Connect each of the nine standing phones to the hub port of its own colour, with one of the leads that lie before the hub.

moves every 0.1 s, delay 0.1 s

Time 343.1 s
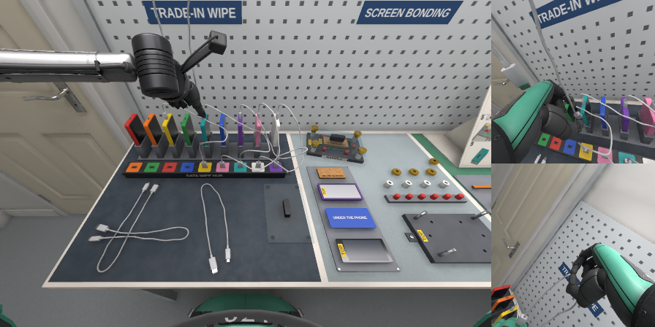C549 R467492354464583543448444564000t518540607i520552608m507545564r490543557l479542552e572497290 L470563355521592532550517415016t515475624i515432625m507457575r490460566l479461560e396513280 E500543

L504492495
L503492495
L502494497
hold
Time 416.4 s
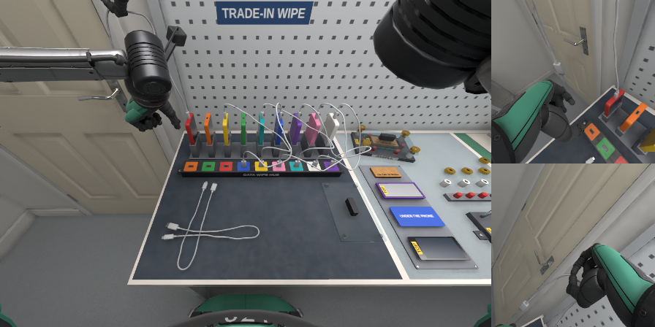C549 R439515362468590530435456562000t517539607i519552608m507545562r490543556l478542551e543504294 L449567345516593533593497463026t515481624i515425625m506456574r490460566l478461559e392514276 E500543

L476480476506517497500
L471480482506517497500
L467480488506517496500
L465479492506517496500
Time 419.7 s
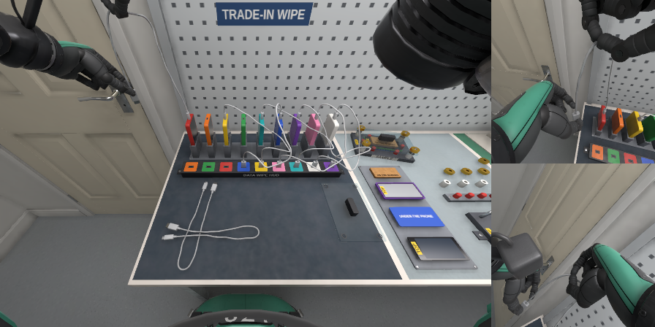C549 R439515362468590530435456562000t517539607i519552608m507545562r490543556l478542551e543504295 L431547353547583529550503414012t515472624i515434625m507457574r490460566l479461560e374524247 E500543

L499500500t500496500i500503500
hold
Li500503500
Lt500496500i500503500
Lt500496500i500503500
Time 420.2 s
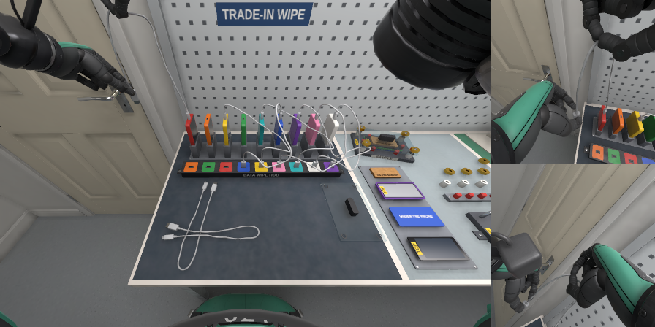C549 R439515362468590530435456562000t517539607i519552608m507545562r490543556l478542551e543504295 L431548353547583529550503414006t515468624i516437625m506457574r490460566l479461560e374525247 E500543

Lt500496500i500504500
Lt499496500i500504500
Lt499496500i500504500
Lt500496500i501504500
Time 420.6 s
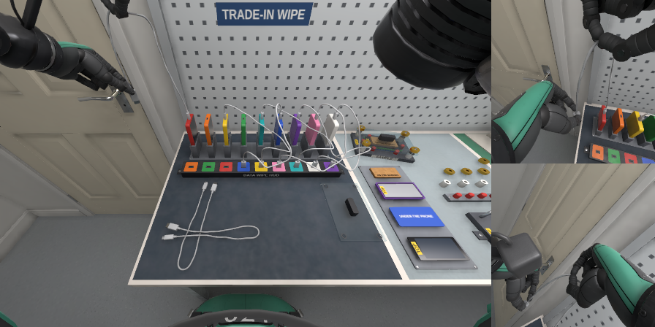C549 R439515362468590530435456562000t517539607i519552608m507545562r490543556l478542551e543504295 L431548353547583529550503414000t515463624i516441625m506457574r490460566l479461560e374525247 E500543

Lt500496500i500504500
Lt500496500i500504500
Lt500499500i500505500
Lt501495498i501505498
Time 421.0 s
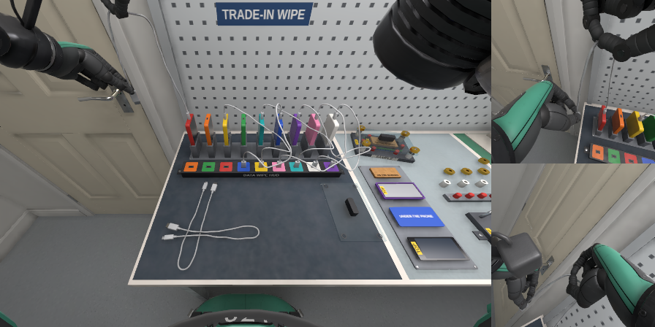C549 R439515362468590530435457562000t517539607i519552608m507545562r490543556l478542551e543504295 L431548353547583529550503414000t515460625i516444626m506457574r490460566l479461560e374525247 E500543

Lt501492498i501507498m501500497r500500497l500500498
hold
Lm500500497r500500497l501500497
Lm500500497r500500497
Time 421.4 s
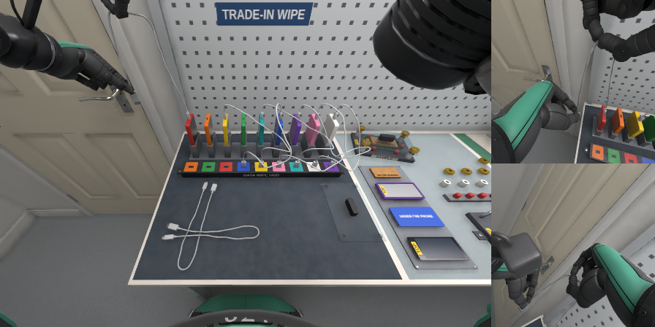C549 R439515362468590530435456562000t517539607i519552608m507545562r490543556l478542551e543504295 L431547353547583529550503414000t515459625i516445626m506457572r490460564l479461558e374525247 E500543

Lm500500497l501500498
Lt501493498m500500497r500499498l500499498
R501501499 L501501499
R508508495499499501500 L504504498499501500500r500499499l500499499
R517517492499498501500 L507508497499502499500
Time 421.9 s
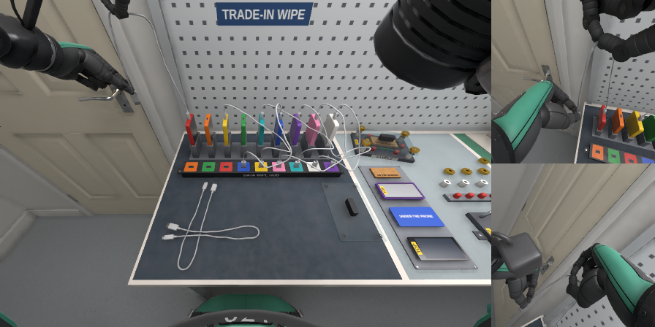C549 R439516361468590530435456562000t517539607i519552608m507545562r490543556l478542551e543504295 L431548353547583529550502414000t515459625i516445626m506456567r490459561l479460555e374525247 E500543

R526526489499497502500 L512513496500503499500
R530532486498497502500e545509504 L516518494500504499500
R533539484497497502500e546511502 L519522493500505499500
R534542483498497502500 L520524492499506499500
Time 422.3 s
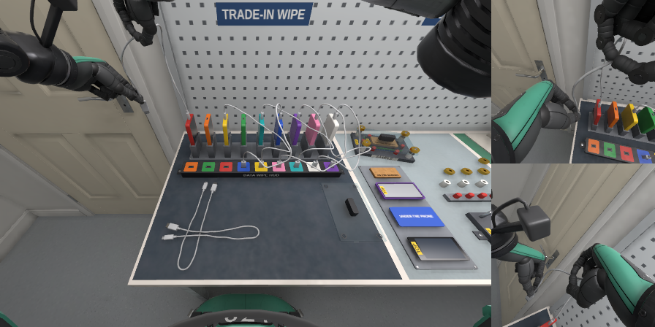C549 R449527356465590527434456560000t517539607i519552608m507545562r490543556l478542551e557507297 L436554351549583527546501411000t515459625i516445626m506456567r490459560l479460555e373526247 E500543

R534545483498496502500 L520526492499506499500
R533546484497496502500 L521525492499507499500
R532547485497497502500 L521525493500507499500
R531547486498497502500e535524492 L522525493500506499500
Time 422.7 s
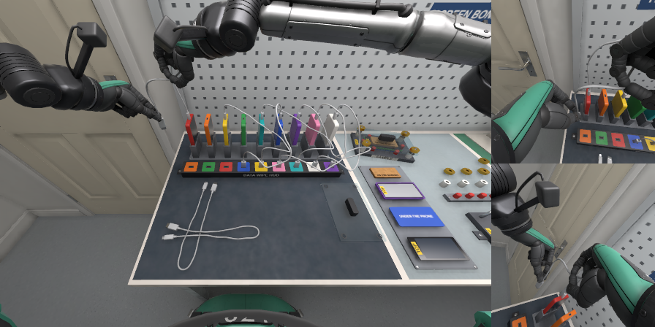C549 R462545349461589523432455559000t517539607i519552608m507545562r490543556l478542551e576516296 L444564348552583521538500407000t515459625i516445626m506456567r490459560l479460555e374527248 E500543

R532545487498496502500e534521489 L522525494500506499500
R533542489498496502500 L523524496499506499500
R534540491497497502500 L523524498499507499500e504497516
R534539493498497502500 L524523500499507498500
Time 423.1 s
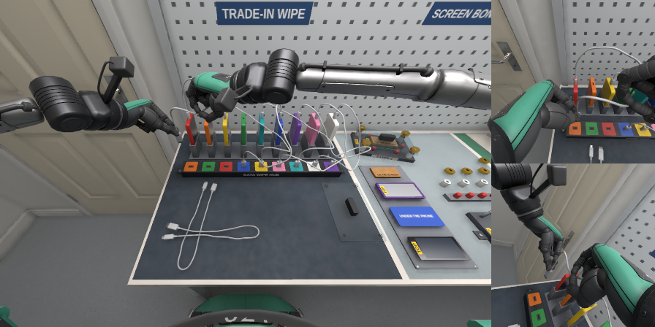C549 R475563344457588519431454556000t517539607i519552608m507545562r490543556l478542551e590525292 L454574346555582516530498405000t515459625i516445626m506456567r490459560l479460555e375528252 E500543

R534537496498497502500 L525522502500507498500
R533537497498497502500 L525522503500506499500
R531535498498497502500 L525521503500507499500
R527534498498497501500e507480493 L524520504499507499500
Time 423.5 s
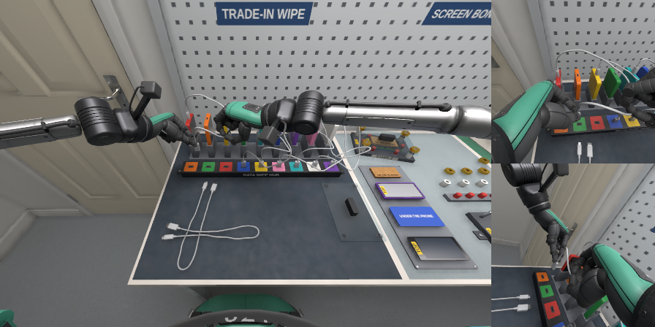C549 R489578342453587515430454555000t517539607i519552608m507545562r490543556l478542551e601531285 L464584346558581510520498402000t515459625i516445626m506456567r490459560l479460555e378527260 E500543

R523529500498498501500e493458501 L522518504499506499500
R521523502e486458504 L518515503500504499500
R520520502499499500500e490471502 L516514503500504499500
R519523500499498500500e495491502 L517516503
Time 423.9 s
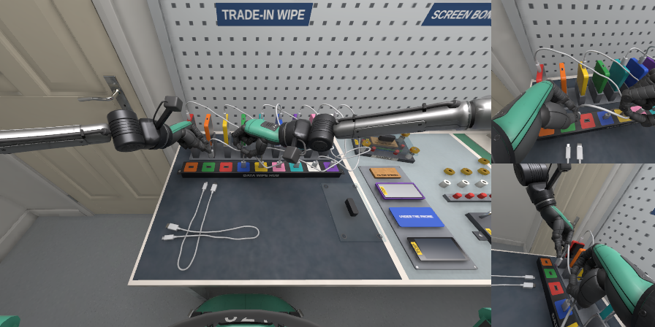C549 R499590342451587512430453554000t517539607i519552608m507545562r490543556l478542551e601520284 L473592347559580504512496401000t515459625i516445626m506456567r490459560l479460554e382529268 E500543

R519526501e500506502 L517518504500502500500
R516524503499499501500e502512501 L515516505e504507509
R512520503499499501500e503514501 L511514505500501500500e510506512
R508513502499499500500e502510501 L508510503e508502509
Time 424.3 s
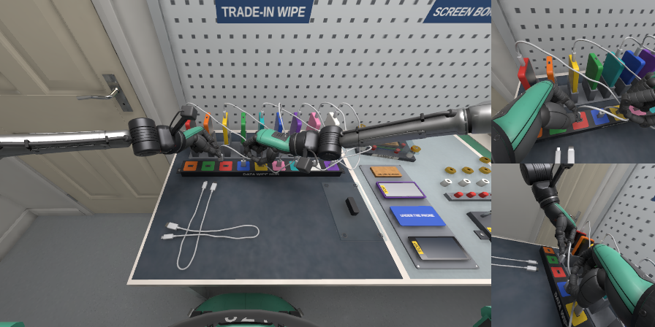C549 R506599343450586510430453553000t517539607i519552608m507545562r490543556l478542551e600520284 L479598349560580502509496400000t515459625i516445626m506456567r490459560l479460554e386531274 E500543

R506511501e501510501 L505509501
R503506501e501504500
L501501501
R500500500
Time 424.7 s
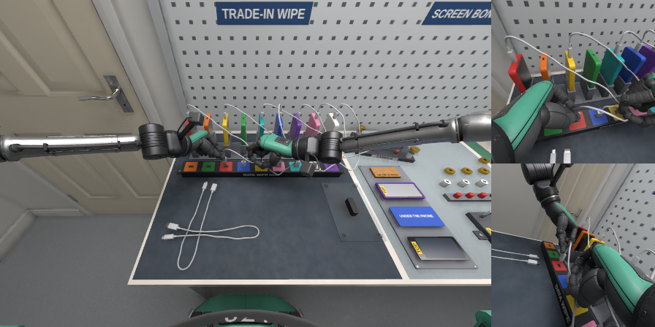C549 R508603343450586509429454553000t517539607i519552608m507545562r490543556l478542551e600523285 L481601350560580502509496400000t515459625i516445626m506456567r490459560l479460554e389532277 E500543

hold
hold
R500500500500500501500
hold
R500500499500501500500 L501501500500502500500
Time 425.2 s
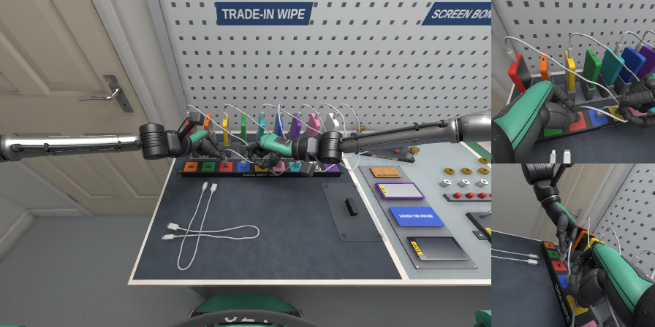C549 R508603343450586509429453553000t517539607i519552608m507545562r490543556l478542551e600523285 L481601350560580502509496400000t515459625i516445626m506456567r490459560l479460554e389533277 E500543

R499499498500502500500 L502503501500504500500
R498499497500503500500e512516492 L502505501500504500500
R499499497500504500500e514519490 L501505501
L500503500500501500500
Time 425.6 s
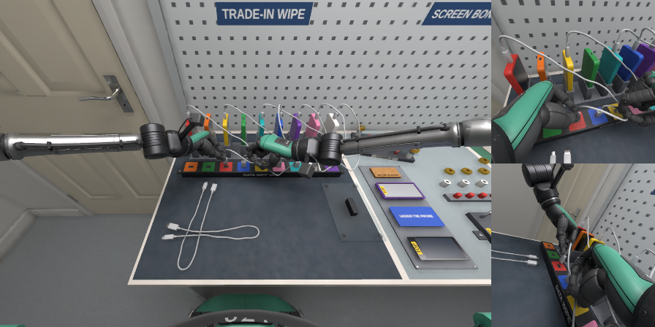C549 R507602343450586510431453555000t517539607i519552608m507545562r490543556l478542551e603526283 L482602350560580500505496400000t515459625i516445626m506456567r490459560l479460554e390532278 E500543

L500501500
L500501500
L500502500
L500502500
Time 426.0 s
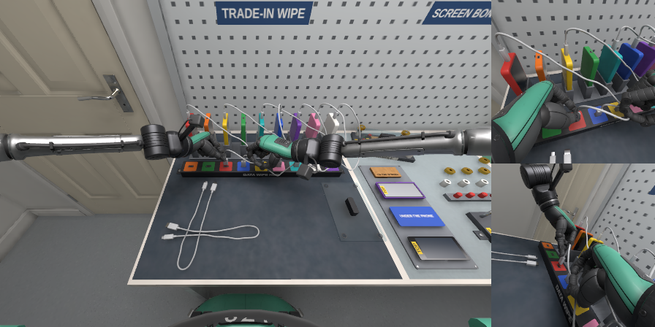C549 R507602342451586512432453556000t517539607i519552608m507545562r490543556l478542551e605529281 L482603350560580499504496400000t515459625i516445626m506456567r490459560l479460554e390532278 E500543

L500503500
hold
hold
Lt501493498
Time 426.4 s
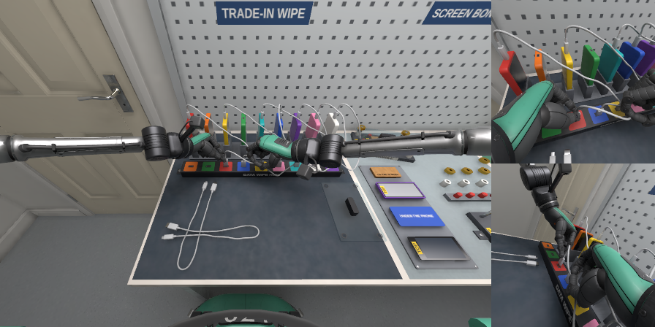C549 R507602342451586512432453556000t517539607i519552608m507545562r490543556l478542551e605529281 L482604350560580499504496400000t515458625i516446626m506456567r490459560l479460554e390533278 E500543

hold
Lt501492497i501508497r499499499
L500503499t501491497i502509497m500499499l500500499
L499506499m500499498r500499498l500499498
L499508499r500499498
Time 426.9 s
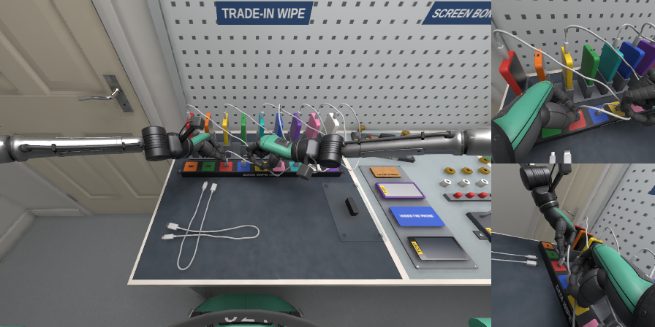C549 R507602342451586512432453556000t517539607i519552608m507545562r490543556l478542551e605529281 L482604350560580499504496400000t515458625i516446626m506456567r490458560l479459554e390533278 E500543

L499509500t500489496i501510496m500500498r500499498l500499498
L499511500t500487495i501512495m500500498r500499498
L499513499t500486495i501513495
L499515499t501485494i503515494l500500499
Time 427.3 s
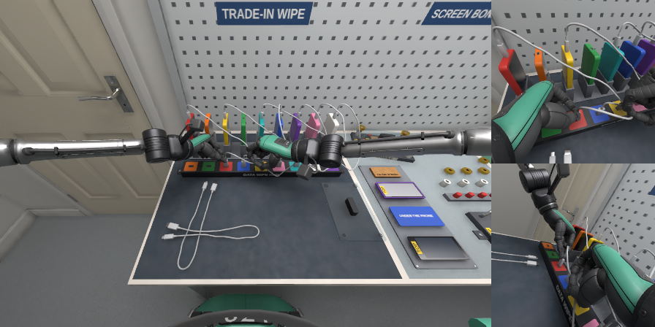C549 R507602342451586512432453556000t517539607i519552608m507545562r490543556l478542551e605529282 L482605351560580500504497400000t516458625i516447626m506455564r490457557l478458552e390535278 E500543

L499514499t501483493i503516493m500500499
L499514498
hold
L499514499
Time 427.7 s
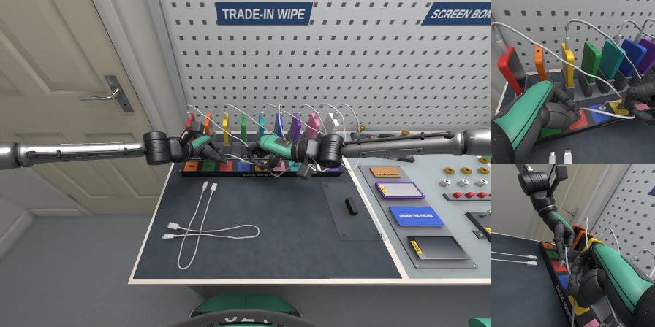C549 R507602342451586512432453556000t517539607i519552608m507545562r490543556l478542551e605529282 L482607351561579500504498400000t516457624i517447625m506455563r490457556l478458551e390536279 E500543

hold
Li502515494
Lr500500499
Lt501484494i503514495
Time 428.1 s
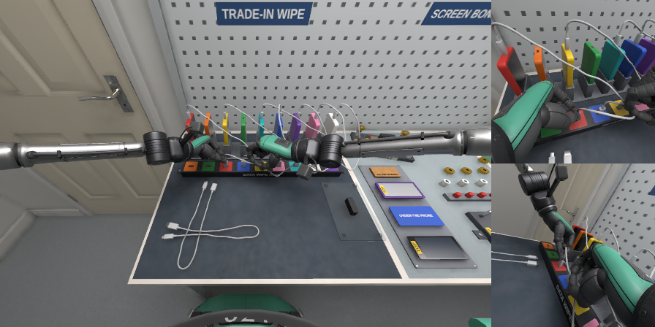C549 R507602342451586512432453556000t517539607i519552608m507545562r490543556l478542551e605529282 L482607351561579501504498400000t516458624i517448625m506455563r490457556l478458551e390536279 E500543

L499511498t501486495i502511496
Rt501506497i501495497 L500507498t500487495i501510496
Rt501503498i501498498m500500502r500499501l501499501 L501503499t498488496i499509496
Rt500502499i500500499m500497505r500498504l501497503 L501500500i501508497
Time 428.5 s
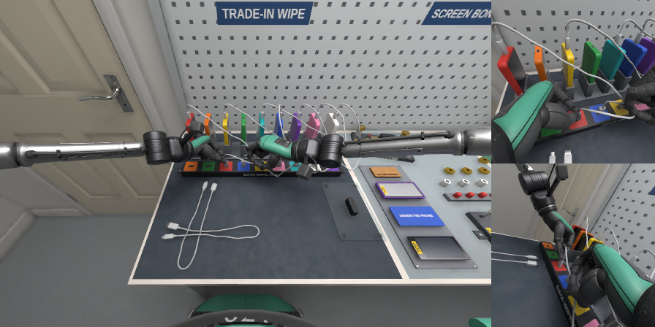C549 R507602342451586512432453556000t517539607i519552608m507545562r490543556l478542551e605529282 L482606350560580500504497400000t516459625i517448625m506455563r490457556l478458551e390536278 E500543

R502495498t500494500i499508500m500499508r500499506l501498507 L500500500t500493497i501504498m500500502r500501502l501501501
R504489496t500488500i498513500m500501507r500499505l500499505 L499500499t499497498i500501499m500503504r500501504l501502505
R508481494t500488500i498513500m500500504l500500503 L495497499t499507500i499493500m500501506r500503507
R509475491t500493500i499506500m500500502r500500502l500500502 L490493499t499504500i499497501m500500505r500502507l500501506e495491494
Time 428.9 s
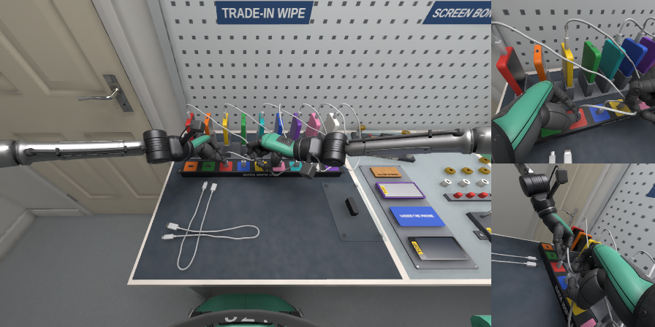C549 R509599341451586512432453557007t518532607i518562608m507545571r490541562l478539557e606527280 L482606350560580499504496400000t516459624i517447625m506457566r490458559l479460554e390535278 E500543

R503471486498504497500t500498500m500499503r500500502 L483486498t499509500i498491501m500500504e492485490
R492470480496508494500t500502500i500498500r500499503l501500502 L478480496t499503500i499497500m500500502r500500503l501501503
R481475475494511492500t500502499i500498499l501500501e516530486 L477473493t500507500i499493500m500500502l501500501
R476479475494513490500t500501500i500498500e501526501 L479464491t500501500i500498500m500500502r500500501l500500501
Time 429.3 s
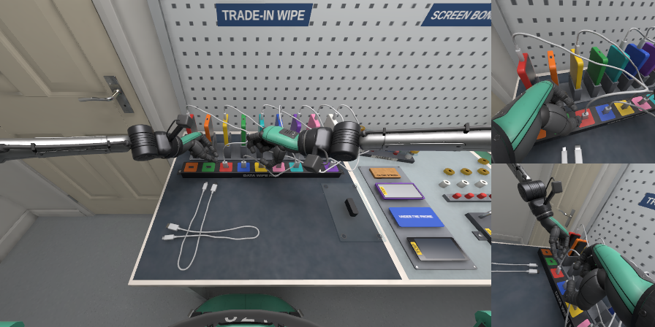C549 R508589335456589512434459563011t517529607i517565608m507543574r490540565l479539559e611525274 L474601349560580499504496400003t515466624i516440625m506457571r490460565l479461559e387531274 E500543

R472481477494515490500t500501499i500498499 L480456489t500506500i499494500m500500502l500500501
R470481478494516490500t500503499i500497499m500500497r500500498l500500498 L479453488499499501500t500510500i499490500m500500502e483492468
R470482477494516490500t500499500i500499500m499500500r499500500l500499500 L472457487499496503500t500513500i499487500
R470483476493516489500t500502500i500498500m499500500r500500499l500500499 L464465486499493505500i500491500
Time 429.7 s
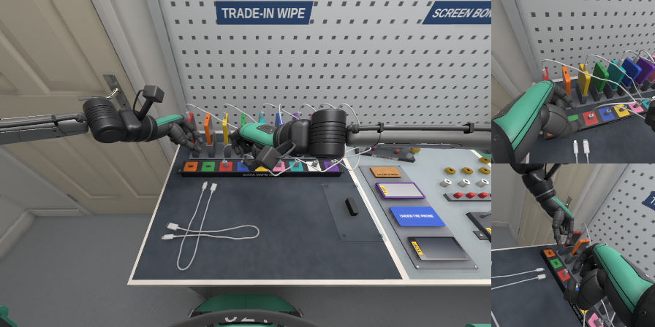C549 R497581325471595511445473579007t517531606i518563607m507543572r490540565l479539559e608530278 L465583345559581500506496400016t515475624i515431626m506457574r490460566l479461560e380525263 E500543

R470484476493515489500t500499501i500501501m500500502r500500501l500500501 L456474486499491506500
R471484476493515489500 L452480487498489507500
R472485478494515490500e445474525 L449484488497488508500
R474486480494514491500 L449484488498488508500e493512467
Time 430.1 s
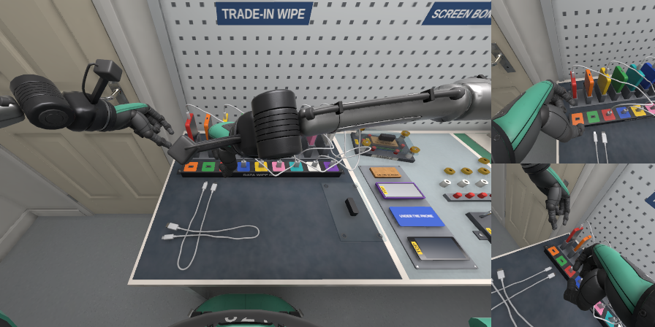C549 R486574316487599507460489591008t517530606i518563608m506543574r490540566l479539559e591523291 L447573340551585506520495402026t515482624i515425626m506457574r490460566l479461560e373528247 E500543

R478487482495511492500 L450484488498488508500e495514470
R483492485495509493500 L449486488498488509500e497517473
R487491490497507495500 L450483489498488509500e498513475
R492495493498505496500 L450484489498488509500e500512479
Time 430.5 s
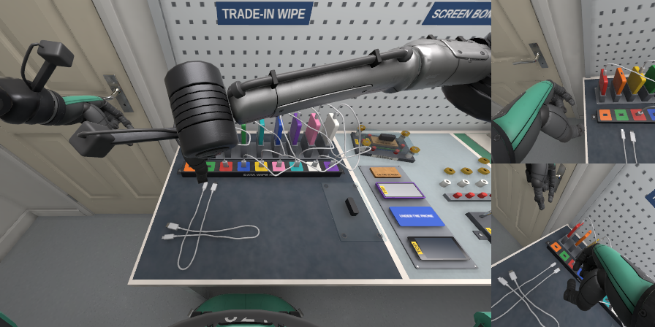C549 R478569309497600501474498597008t517530606i518563608m506543574r490540566l479539560e572516297 L426567335540591512536496407026t515482624i515425626m506457574r490460566l479461560e371533234 E500543

R496497495 L452484489498489508500
L455485490498490507500
R500500500 L462488491498491506500
L468490493498492506500
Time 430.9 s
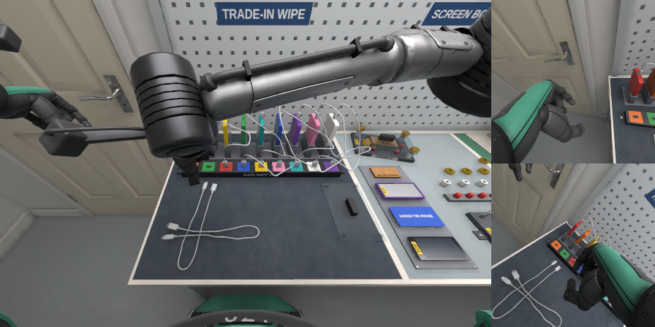C549 R476568307500600500477500597008t517530606i518563608m506543574r490540566l479539560e566514298 L407561331529594515550498413026t515482624i515425626m506457574r490460566l479461560e371538227 E500543

L477493495499494505500
L484495497499496503500
L491497498
L497498499500499501500
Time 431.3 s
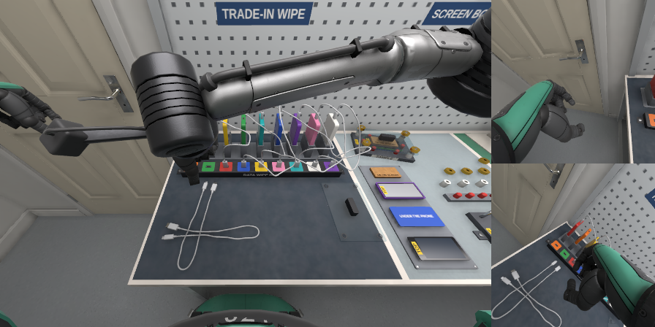C549 R476568307500600500477500597008t517530606i518563608m506543574r490540566l479539560e566514298 L398559329523596515556500417026t515482624i515425626m506457574r490460566l479461560e371539224 E500543

L500500500
hold
hold
hold
B500497500
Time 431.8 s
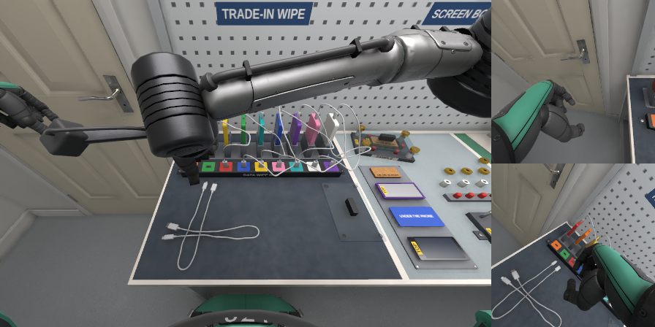C549 R476568307500600500477500597008t517530606i518563608m506543574r490540566l479539560e566514298 L397559329522596515557500418026t515482624i515425626m506457574r490460566l479461560e371539224 E500543

B500486500
B500471499
B501460498
B501460498
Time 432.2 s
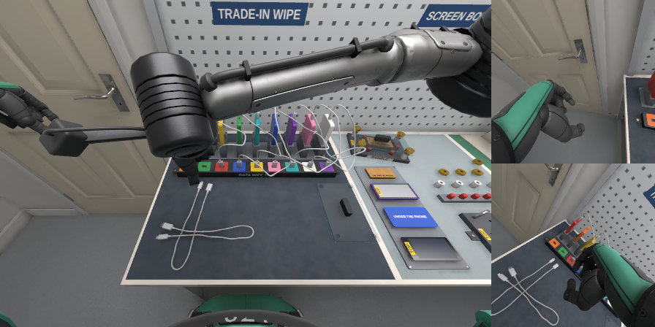C549 R476568307501600500477500597008t517530606i518563608m506543574r490540566l479539560e566514298 L398559329523596515557500418026t515482624i515425626m506457574r490460566l479461560e371539224 E500543

B501470499
hold
hold
hold
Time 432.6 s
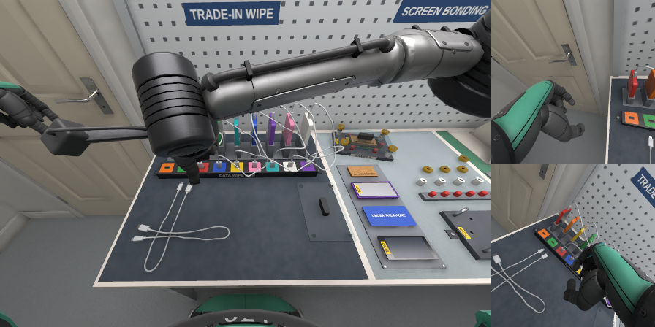C549 R475568307499600500477500597008t517530606i518563608m506543574r490540566l479539560e563514298 L397558329521596516557501418026t515482624i515425626m506457574r490460566l479461560e368539224 E500543

hold
R504499500
hold
hold
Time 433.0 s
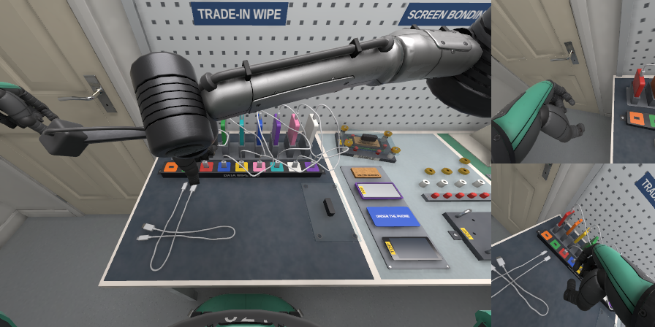C549 R476568307500600500477500597008t517530606i518563608m506543574r490540566l479539560e566514298 L397559329522596516557500418026t515482624i515425626m506457574r490460566l479461560e371539224 E500543

hold
hold
hold
R501501500
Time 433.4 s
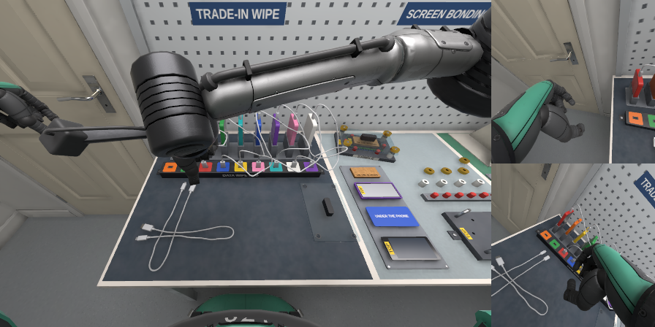C549 R476568307500600500477500597008t517530606i518563608m506543574r490540566l479539560e566514298 L398559329522596516557500418026t515482624i515425626m506457574r490460566l479461560e372539224 E500543

R502506499
R501513497
R499521494
R498528493500499500500
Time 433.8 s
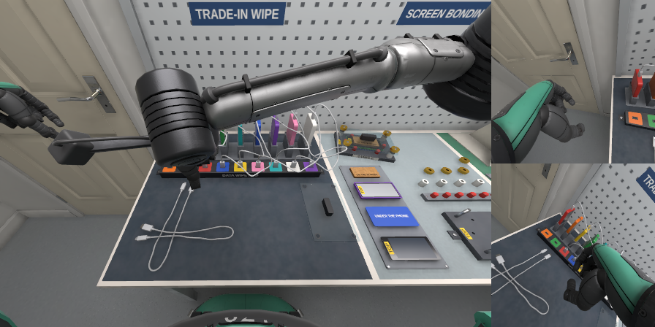C549 R476572307500600500477500597008t517530606i518563608m506543574r490540566l479539560e565515298 L397558329522596516557500418026t515482624i515425626m506457574r490460566l479461560e371539224 E500543

R498538491
R499544490e491518504
R499547489500499500500e490519504
R499545489e492519504
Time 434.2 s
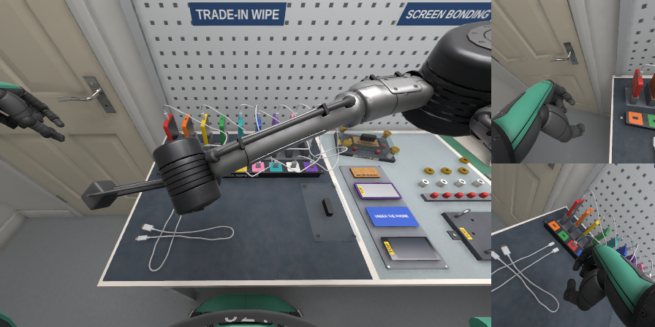C549 R475588303500600500476500597008t517530606i518563608m506543574r490540566l479539560e563522300 L397559329522596515557500418026t515482624i515425626m506457574r490460566l479461560e371539224 E500543

R499540490e491520503
R499532493e493516502
R499523495500499501500e496511501
R500516496
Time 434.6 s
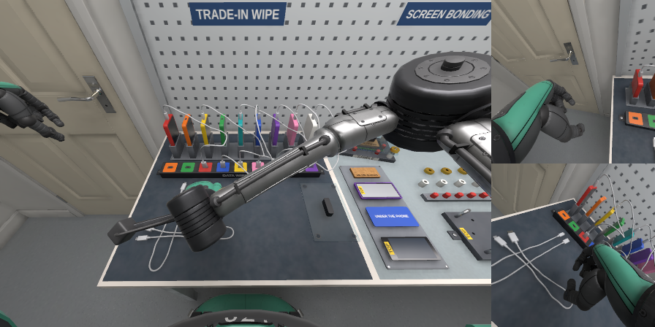C549 R475603300500600500475500597008t517530606i518563608m506543574r490540566l479539560e559529301 L397559329522596516557500418026t515482624i515425626m506457574r490460566l479461560e371539224 E500543

R500508498500500500500
hold
hold
hold
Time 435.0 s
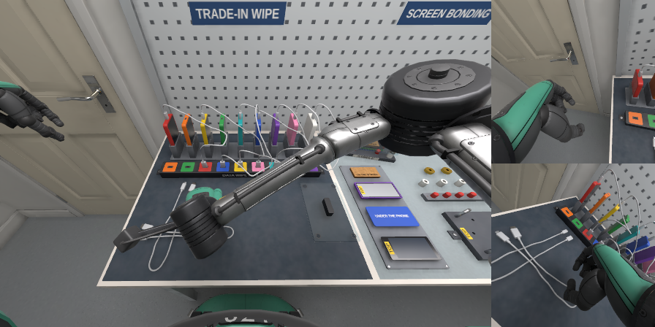C549 R475606299500600500475500597008t517530606i518563608m506543574r490540566l479539560e558531301 L397558329522596516557500418026t515482624i515425626m506457574r490460566l479461560e371539224 E500543

R501507500
R503515501
R504522502
R504525502
R503526502
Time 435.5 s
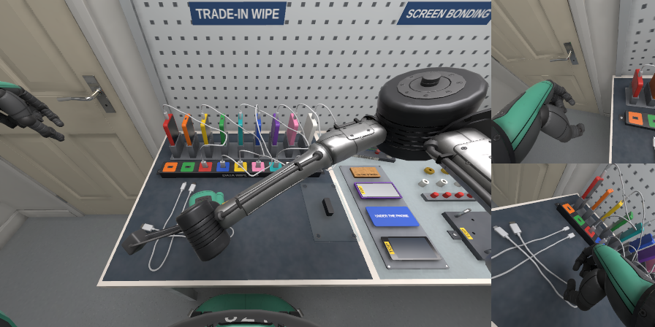C549 R476611299500600500475500597008t517530606i518563608m506543574r490540566l479539560e558534301 L397558329522596516557500418026t515482624i515425626m506457574r490460566l479461560e371539224 E500543

R502523501
R501519501e502518498
R500515501e503521497
R500511500e504518497
